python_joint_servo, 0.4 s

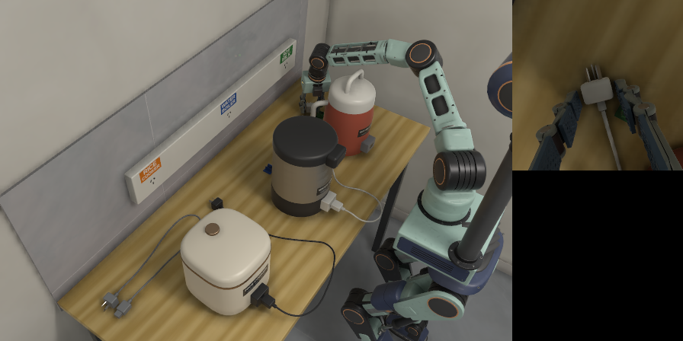R joints 52 67 56 73 -68 61 60, 637 -285 28, 15 -17 -97, -74 -67 0, 47. Torso joints 316. Base. Camera -53 1076 1273, 39 -56 -73, -82 -57 1
arm.servo_j([0.906, 1.171, 0.983, 1.269, -1.187, 1.066, 1.054])
arm.gripper.move(0.047)
torso.move(0.316)
base.move(0.000, 0.000, 0.000)

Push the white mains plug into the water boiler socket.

arm.gripper.move(0.007)
